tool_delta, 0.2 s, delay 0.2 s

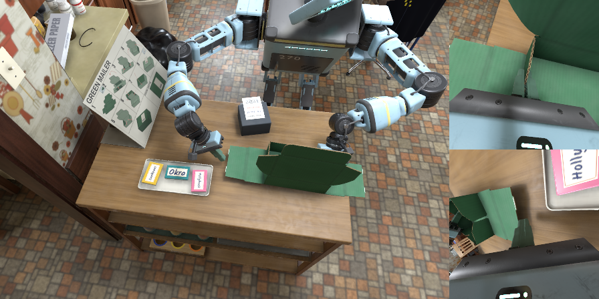R -27 971 549, 53 83 -17, -84 54 7, 0. L 361 993 471, -16 75 -64, -99 -9 15, 2. Base. Camera 1879, -1 86 52, 100 2 0

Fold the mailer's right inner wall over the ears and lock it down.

R499514509504499500501 L500500500499500499498 B500500500
